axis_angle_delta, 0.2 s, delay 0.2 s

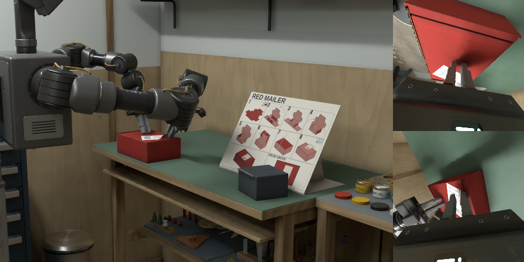R 595 84 103, 3 68 -73, -2 -73 -68, 12. L 549 210 95, 5 -44 -90, 99 12 0, 12. Base. Camera -406 -1869 530, 49 85 -19, 87 -50 0

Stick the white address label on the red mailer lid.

right position: 0.0 0.2 -0.2; rotation: -0.01 0.01 -1.00 1.0; gripper: 0.0
left position: 0.0 0.0 -0.5; rotation: 0.49 0.71 -0.51 0.5; gripper: 1.2
base: 0.0 0.0 0.0
